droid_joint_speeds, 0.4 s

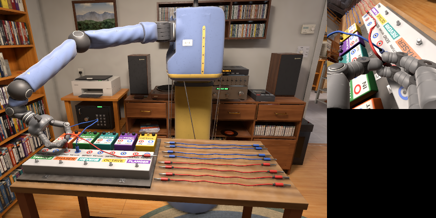R joints 84 53 -123 48 -51 77 135, 797 -593 108, 0 83 -55, 80 -33 -50, 0, tips 0 -9 158, 15 9 161, -15 1 158. Torso joints 813. Base. Camera 1541 -42 537, -94 -13 -33, -13 99 -1

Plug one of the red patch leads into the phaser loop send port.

[-0.06, -0.03, 0.00, -0.07, 0.03, 0.03, -0.01, 1.00, 0.000, 0.004, -0.001, 0.000, -0.003, -0.001, 0.000, -0.004, -0.003, 0.000, 0.000, 0.000, 0.000]
